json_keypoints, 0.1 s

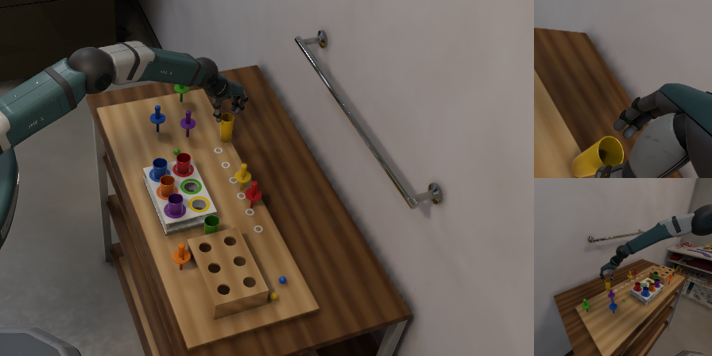R 640 500 915, 0 0 -100, 77 64 0, 45, tips 15 17 125, 24 77 126, 6 77 125. Base. Camera 488 -1052 2302, 13 68 -72, 99 -7 10
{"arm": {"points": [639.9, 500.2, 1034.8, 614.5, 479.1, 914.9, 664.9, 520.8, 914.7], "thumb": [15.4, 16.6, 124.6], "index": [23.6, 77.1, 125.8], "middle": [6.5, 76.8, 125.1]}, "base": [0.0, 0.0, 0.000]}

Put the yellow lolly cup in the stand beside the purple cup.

{"arm": {"points": [640.6, 499.0, 1017.6, 618.5, 480.8, 897.7, 662.5, 517.2, 897.6], "thumb": [15.4, 21.0, 124.6], "index": [23.6, 71.2, 125.8], "middle": [6.5, 71.9, 125.1]}}
